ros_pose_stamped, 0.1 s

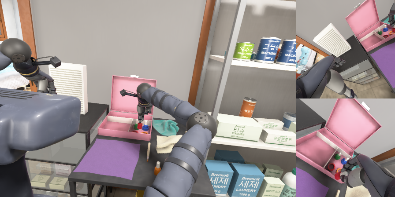R 657 -242 137, -1 0 -100, 99 -14 -1, 6, tips 16 35 124, 23 56 125, 5 57 126, -10 42 56, -22 42 51. L 483 147 287, 0 0 -100, -100 0 0, 96, tips 15 12 123, 21 -106 124, 4 -106 125, -13 -107 122, -28 -104 102. Base. Camera -154 -187 545, 94 -10 -33, -7 -99 9
right_pose: {position: {x: 0.6570, y: -0.2417, z: 0.1371}, orientation: {x: -0.756, y: -0.655, z: 0.003, w: 0.003}}
right_gripper: {position: 0.0059}
right_thumb: {thumb_x: 0.0156, thumb_y: 0.0355, thumb_z: 0.1245}
right_index: {index_x: 0.0234, index_y: 0.0560, index_z: 0.1252}
right_middle: {middle_x: 0.0054, middle_y: 0.0566, middle_z: 0.1258}
right_ring: {ring_x: -0.0098, ring_y: 0.0425, ring_z: 0.0557}
right_little: {little_x: -0.0222, little_y: 0.0417, little_z: 0.0506}
left_pose: {position: {x: 0.4827, y: 0.1467, z: 0.2869}, orientation: {x: 0.708, y: -0.707, z: 0.000, w: 0.000}}
left_gripper: {position: 0.0960}
left_thumb: {thumb_x: 0.0151, thumb_y: 0.0120, thumb_z: 0.1231}
left_index: {index_x: 0.0211, index_y: -0.1057, index_z: 0.1242}
left_middle: {middle_x: 0.0040, middle_y: -0.1062, middle_z: 0.1253}
left_ring: {ring_x: -0.0125, ring_y: -0.1069, ring_z: 0.1215}
left_little: {little_x: -0.0281, little_y: -0.1044, little_z: 0.1022}
base: {forward: 0.0000, left: 0.0000, turn_left: 0.000}

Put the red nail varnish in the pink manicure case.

right_pose: {position: {x: 0.6943, y: -0.2237, z: 0.1301}, orientation: {x: -0.756, y: -0.654, z: -0.001, w: 0.000}}
right_gripper: {position: 0.0000}
right_thumb: {thumb_x: 0.0166, thumb_y: 0.0497, thumb_z: 0.1196}
right_index: {index_x: 0.0223, index_y: 0.0495, index_z: 0.1233}
right_middle: {middle_x: 0.0053, middle_y: 0.0480, middle_z: 0.1218}
right_ring: {ring_x: -0.0099, ring_y: 0.0426, ring_z: 0.0555}
right_little: {little_x: -0.0219, little_y: 0.0417, little_z: 0.0505}
left_pose: {position: {x: 0.4825, y: 0.1468, z: 0.2873}, orientation: {x: 0.707, y: -0.707, z: 0.000, w: 0.001}}
